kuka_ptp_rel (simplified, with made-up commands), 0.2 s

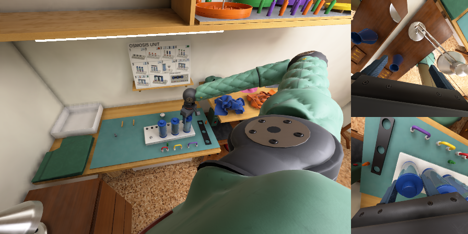R joints 63 87 -94 120 -108 64 -146, 511 -537 158, 0 0 -100, -6 100 0, 59. L joints 26 105 -20 134 104 -85 37, 470 494 514, 0 0 -100, 0 -100 0, 110. Torso joints 916. Base. Head -43 46. Camera 116 -56 835, 50 -47 -73, -68 -73 0

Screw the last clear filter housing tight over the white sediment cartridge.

R: PTP_REL {A1 -1.29, A2 -0.02, A3 1.32, A4 0.00, A5 -0.14, A6 0.11, A7 23.61}
R: GRIP(55.2)
